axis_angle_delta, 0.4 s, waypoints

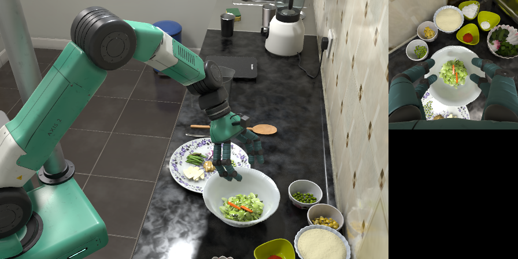R 194 551 171, 58 10 -81, 16 -99 0, 70, tips 18 -42 145, 18 43 146, -18 43 145, -18 -43 145. Camera 766 1 925, -64 44 -62, 58 82 -1

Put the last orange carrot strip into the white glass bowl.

done
